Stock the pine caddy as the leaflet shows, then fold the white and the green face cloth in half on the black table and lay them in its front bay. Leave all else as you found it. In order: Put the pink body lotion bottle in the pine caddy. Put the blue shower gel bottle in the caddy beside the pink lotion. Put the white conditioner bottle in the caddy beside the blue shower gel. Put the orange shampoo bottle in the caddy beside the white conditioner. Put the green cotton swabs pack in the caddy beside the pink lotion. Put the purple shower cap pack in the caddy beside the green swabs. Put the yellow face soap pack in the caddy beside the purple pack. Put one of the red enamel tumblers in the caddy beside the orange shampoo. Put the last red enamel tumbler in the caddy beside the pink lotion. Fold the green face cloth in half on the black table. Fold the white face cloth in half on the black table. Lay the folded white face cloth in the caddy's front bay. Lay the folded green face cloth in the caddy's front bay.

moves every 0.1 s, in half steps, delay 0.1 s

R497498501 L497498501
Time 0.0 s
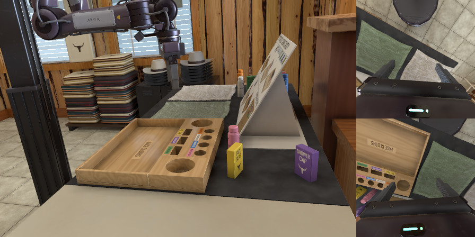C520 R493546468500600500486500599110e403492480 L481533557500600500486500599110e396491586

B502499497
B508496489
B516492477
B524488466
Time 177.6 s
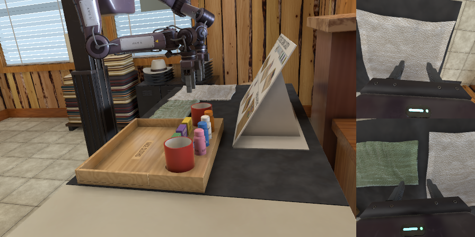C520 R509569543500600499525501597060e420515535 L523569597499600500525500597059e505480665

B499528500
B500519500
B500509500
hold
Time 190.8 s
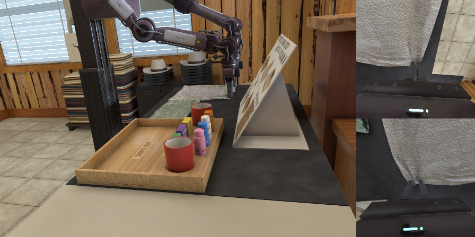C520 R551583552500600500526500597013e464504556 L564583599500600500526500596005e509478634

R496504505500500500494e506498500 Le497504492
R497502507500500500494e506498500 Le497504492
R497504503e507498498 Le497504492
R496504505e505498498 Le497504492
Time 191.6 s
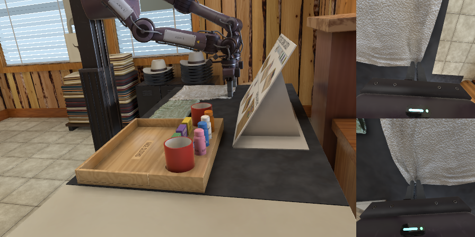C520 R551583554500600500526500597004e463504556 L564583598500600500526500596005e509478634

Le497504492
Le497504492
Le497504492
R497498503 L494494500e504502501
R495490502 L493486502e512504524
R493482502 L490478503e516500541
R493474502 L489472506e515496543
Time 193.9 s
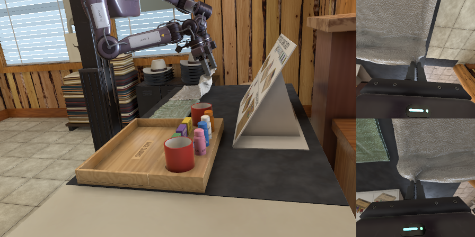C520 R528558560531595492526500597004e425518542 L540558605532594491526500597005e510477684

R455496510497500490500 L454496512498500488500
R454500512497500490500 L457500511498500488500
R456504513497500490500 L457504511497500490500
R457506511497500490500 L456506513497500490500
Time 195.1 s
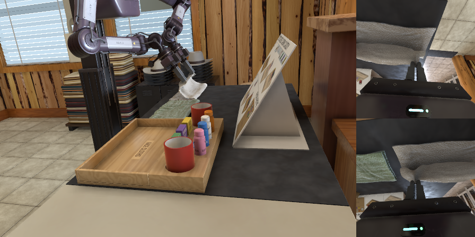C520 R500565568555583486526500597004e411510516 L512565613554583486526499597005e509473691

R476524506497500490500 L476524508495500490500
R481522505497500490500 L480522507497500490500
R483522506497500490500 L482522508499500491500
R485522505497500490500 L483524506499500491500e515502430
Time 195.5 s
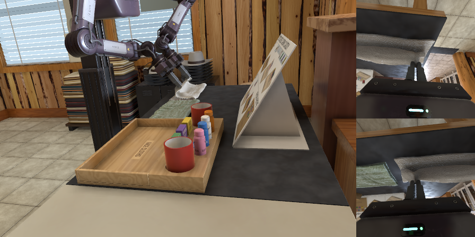C520 R495571569560578484526500597004e409510518 L507570614561578484526500597005e516469676

R486522503497500490500 L483526506497500490500e511502418
R486520503497500490500 L488520504497500490500e504504418
R486518503499500491500 L488516502498498493500e496516434
R488516502498500493500 L488514502500498494500
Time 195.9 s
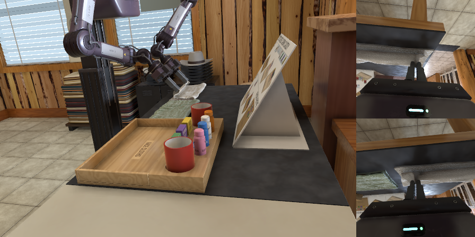C520 R493576570566573483526500597004e407511519 L504576615566573482527500596005e517471658

R490514503498500495500 L488512502500498494500
R494508504 L495508502
L497502503
hold
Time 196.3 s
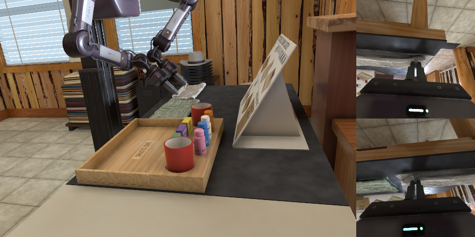C520 R491578570568571482526500597004e406511520 L503578615569571482526499597005e516474656

hold
hold
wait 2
R499500502
hold
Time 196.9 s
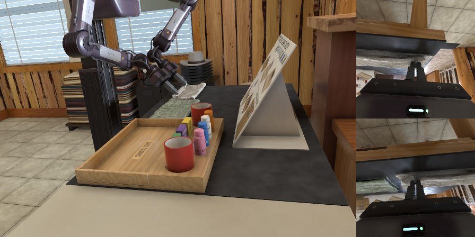C520 R491578570568571482526500597004e406511520 L503578615568571483525499597005e516474656

hold
R497500501501500498540 L500500500500500500540
R497500501501500498540 L500500500500500500540
R497500501500500500540 L497498501500500500540
R499500502500500500540 L497498501500500500540
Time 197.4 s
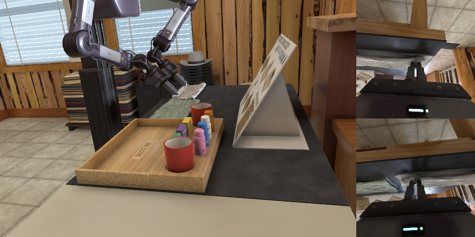C520 R491579570568571482526500597022e406511520 L503578615568571483525499597010e516474656

R499498502500500500531 L498500499500500500540
L500500500500500500528
hold
hold
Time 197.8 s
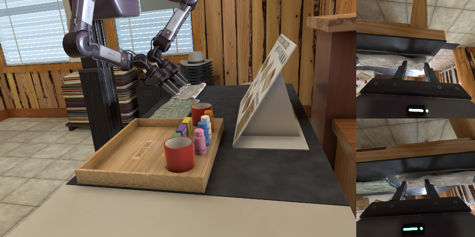C520 R491579570568571482526500597053e406511520 L503578615568571483525499597045e516474656

hold
L497498501500500500497
hold
hold
hold
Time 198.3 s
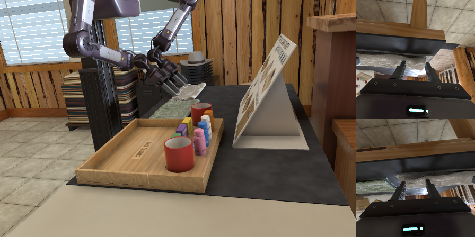C520 R491579570568571482526500597053e406511520 L503578615568571483525499597050e516474656

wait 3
L498500499498500499503
hold
hold
L499498502
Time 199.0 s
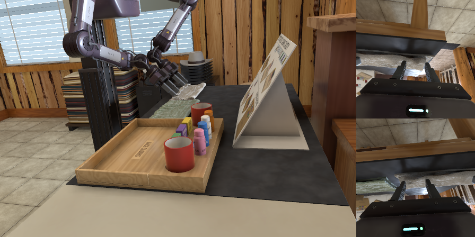C520 R491579570568571482526500597053e406511520 L503578615568571482526500597050e516474656

hold
hold
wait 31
R496494499501500503500 L497496503501500503500
R494488500502500507500 L496490505502500505500
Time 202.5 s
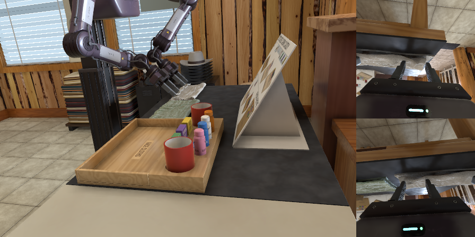C520 R491578570568571482526500597053e406511520 L503578615568571482525500597053e516473656

R494486500501500509500 L494486504502500507500
R494484500503500510500 L495486502501500509500
R496486499503500510500 L495486502502500512500
R499488497503500510500e510498491 L497488501504500512500
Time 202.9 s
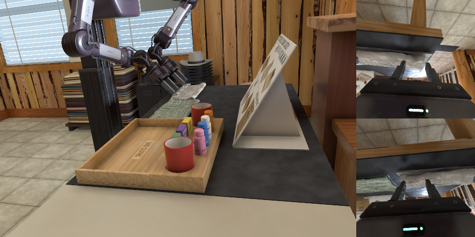C520 R490575570563576484525500597053e406510518 L502575616564575483525500597053e518470662

R503488499504500512500e513498490 L500488500504500512500e500490549
R504488500504500517500 L504488500505500515500e498492559
R505488498504500517500 L505488498503500519500e491498567
R507488498504500517500 L505488498503500519500e483508571
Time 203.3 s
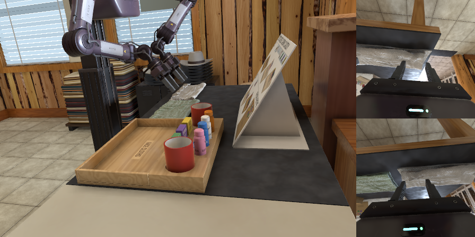C520 R491573570556582485526500597053e408509517 L502573616556582486525500597053e517469671

R507488498505500519500 L505488498504500517500e472520571
R507488498505500519500 L508488497504502517500e467524562
R505488498504500517500 L509488499506500517500e470528544
R507486498504500517500 L507488498506500517500e482520523
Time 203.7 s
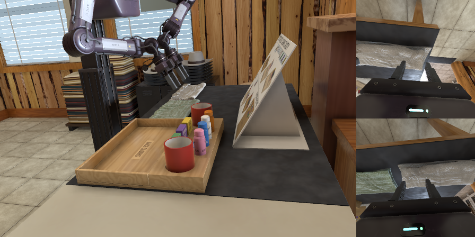C520 R493571569542590489526500597053e407510518 L505570615543590488526500597053e510475688

R507486498506500517500 L507488498504500517500
R507488498506500517500 L508488497504500517500
R505488498504500517500 L507488498503500519500
R505488498503500519500 L507488498505498519500
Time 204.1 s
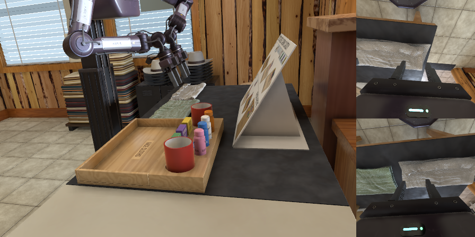C520 R495568569531595492526500597053e404513525 L506568615532594491526500596053e509475689

R505488498504500517500 L507488498505500515500
R504490500504500512500 L503490497504500512500
R502492501503500510500 L501492498503500510500
L499494497502500505500
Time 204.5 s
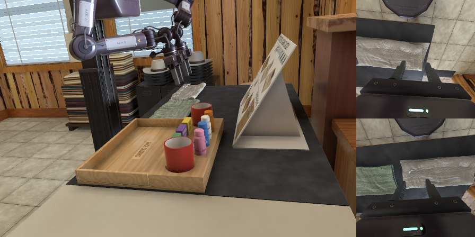C520 R496566568519598495525500597053e405516534 L508565614519598495526500597053e511474687

L498496499501500503500
R498498499500500500500
hold
hold
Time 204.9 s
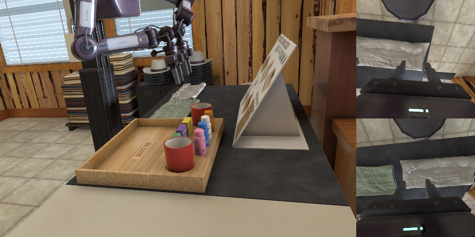C520 R496565568517598496526500597053e406516535 L508565614517598495526500597053e511474687

hold
Le487520506
L498500499e473540513
Le466546515
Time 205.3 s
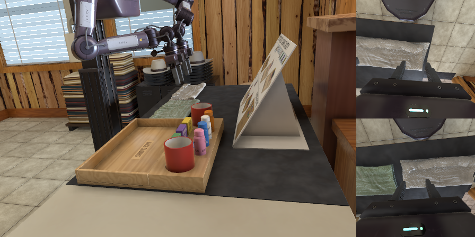C520 R496565568517598496526500597053e406516535 L508565614517598495526500597053e510475687

Le465546512
Le464546509
Le463544507
Le462544504
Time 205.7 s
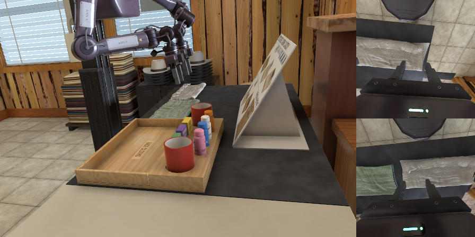C520 R496565568517598496526500597053e406516535 L508565614517598495526500597053e502486690

Le461542500
Le467536498
hold
hold
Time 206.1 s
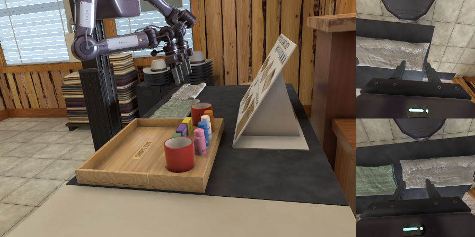C520 R496565568517598496526500597053e406516535 L508565614517598495526500597053e493495691

hold
hold
R504506500501500503503 L501504496501500503500
R511514500502500507508 L506510491502500505506e511496487
R519524501502500512500 L511518487502500507500e521490480
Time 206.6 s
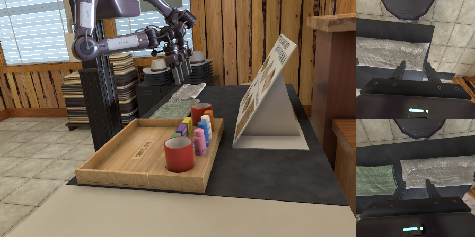C520 R497567568515599496526500597053e407517538 L509566614515599496526500597053e495495689

R525530501503500514513 L517524483502500512511e527486474
R525532501505500515500 L519530479503500514500e530486467
R525530501506500513500 L519530479504500512515e531486460
R516526502503500510500 L516526482505500510500e527486463
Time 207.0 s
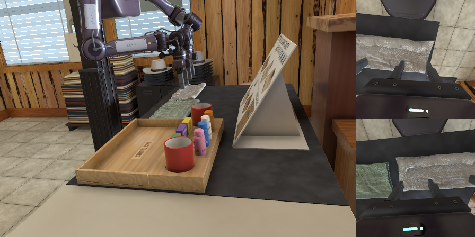C520 R502572568506600498526500597066e413518546 L512571610508600498526500597064e499492684

R508520501502500507500 L513520484503500510500e523486468
R503516499 L508516490e514492480
R500514500500500500503 L501514496499500502500
R497514501 L498514499499500502500
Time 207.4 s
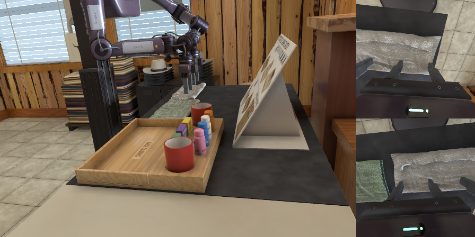C520 R505578569500600500526500597066e417519551 L516577607501600500526500597068e504490678

R499514502 L498514499
R501514498 L500514500
R503512497 L500514500
R507506498 L501510498
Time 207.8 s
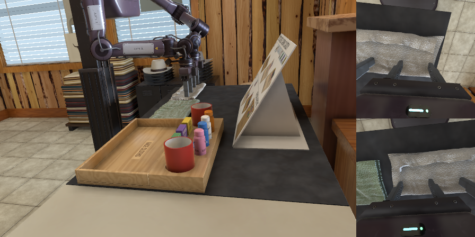C520 R506582568500600500526500597069e418519552 L516580607500600500526500597068e503491677

R510500497500500500497 L503508499
R512498496500500500509 L507504498
R512500496 L510500497
R512500496 L512498496
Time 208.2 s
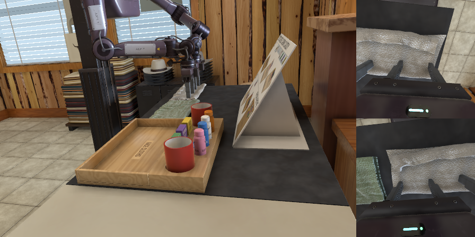C520 R508582568500600500526500597069e420519553 L517582607500600500526500597068e503491676

R513498494 L510500495
R512498496 L510500495
R510500497 L510498495
hold
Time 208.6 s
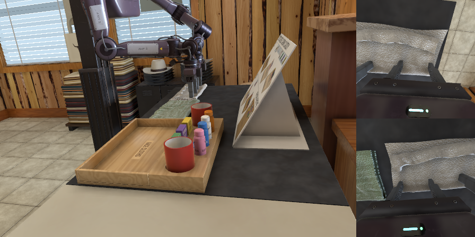C520 R511582567500600500525500597068e423519553 L519582606500600500526500597068e504491675

hold
hold
R503500497 L503500499
R510500497 L507500498
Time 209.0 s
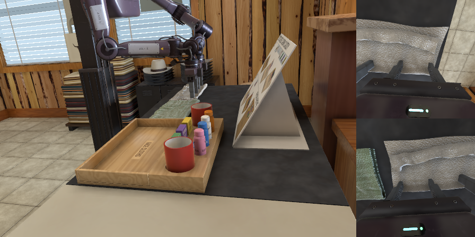C520 R512582567500600500526500597068e423519553 L520582606500600500526500597068e504491675

R512498496 L510498497
R508496497 L510496497
R503492499 L505492498
R498488499 L500488500
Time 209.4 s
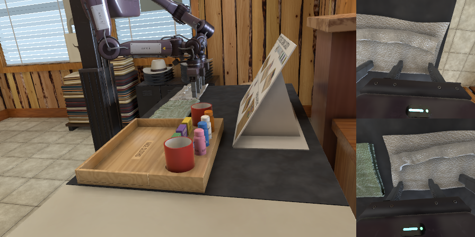C520 R514582566500600500526500597068e425519554 L523582605500600500526500597068e505490674

R491488501 L494488500
R486492503 L488492502
R481496505 L483496504
R474500505 L478498506
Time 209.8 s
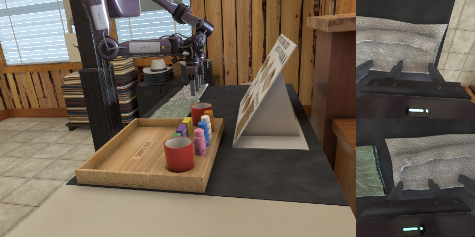C520 R512580567500600500525500597068e423519552 L521580605500600500526500597068e505490675

R474500507 L474500507
R474500507 L474500507
R476500506 L476500506
R476500506 L479500505
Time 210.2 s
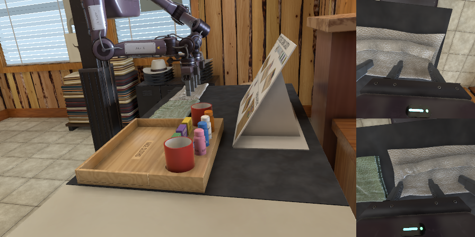C520 R507580568500600500525500597068e419519552 L516580607500600500526500597068e503491677

R476500506 L479500505
R477500504 L478500506
R478500506 L479500505
R478498506 L479498505
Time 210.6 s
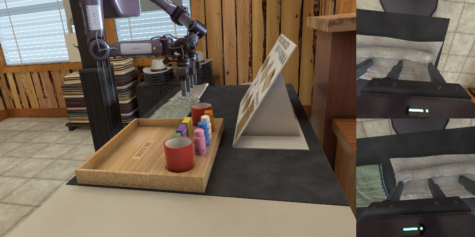C520 R502580570500600500526500597068e414519550 L511580608500600500526500597068e502492679

R479498505 L479498505
R477500504 L479500505
R477500504 L479500505
R478500506 L478500506e501498503
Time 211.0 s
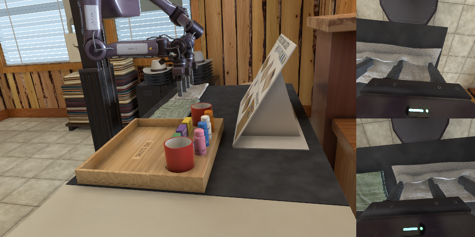C520 R498580571500600500525500597068e411519549 L508580609500600500526500597068e501493680

R478500506 L480500507
R479500505 L481498505
R479500505 L479498505
R478500506 L479498505
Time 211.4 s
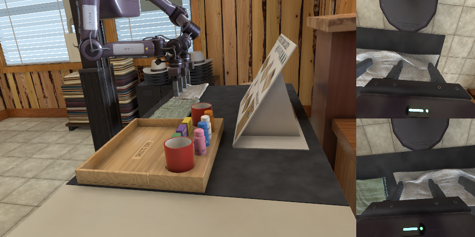C520 R493580572500600500526500597068e408518548 L503580610500600500526500597068e500493682

R481498505 L481500503
R484498502 L484500502
R488500502 L490500503
hold
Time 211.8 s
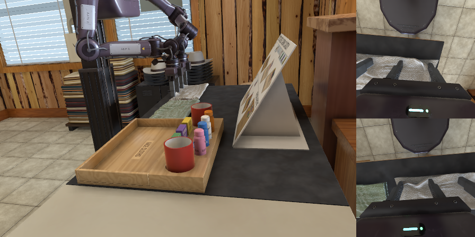C520 R490580573500600500525500597068e405518546 L500580611500600500526500597068e499493683

hold
hold
R498500495500500500508 L499498504500500500508
R497500492500500500516 L500498506500500500516
R497498492 L501498509
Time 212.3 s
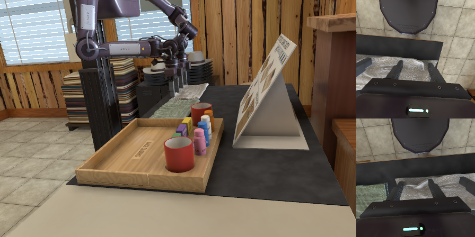C520 R489580572500600500525500597068e404518546 L500580612500600500526500597068e499493684

R497496492500502500520 L502498507500500500520
R497496492 L500496506
R497494492500500500506 L500494506500500500514
R498490495 L500490504
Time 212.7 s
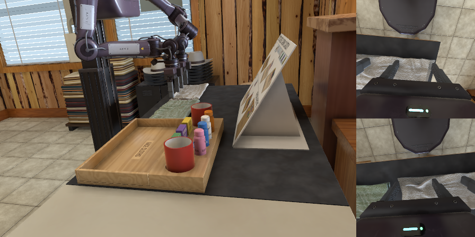C520 R489580571500600500526500596091e403517546 L500580613500600500526500597090e499493685

R498488495 L501488503
R500482494 L503480503
R505474493500500500496 L507474503500500500497
R509470493 L511470500e519478497
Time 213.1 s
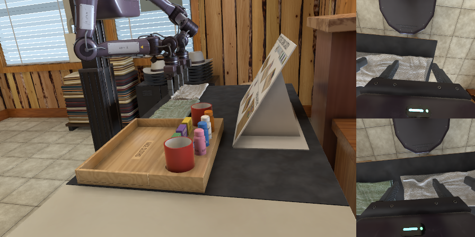C520 R490576569500600500526500597091e404517545 L502575614500600500526500597090e500491687

R514472491500500500481 L517470500e528468494
R525474486 L526474500e529466492
R530476484 L533478498500500500484e527468491
R520484488 L524484499e518478492
